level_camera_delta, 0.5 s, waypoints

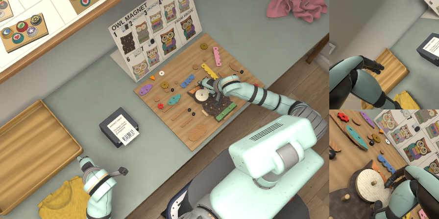R 212 1405 658, 3 100 -1, -70 2 71, 20, tips 14 17 91, 14 60 92, 6 38 52. L -211 1140 247, 0 100 0, 67 0 -74, 81, tips 13 10 103, 18 -89 104, 3 -90 105. Base. Camera 1431, 2 93 38, 100 -2 0

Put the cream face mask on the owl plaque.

R500500500500501500509t499494500i499506500m500500501 L500500500500500500500 B500501500
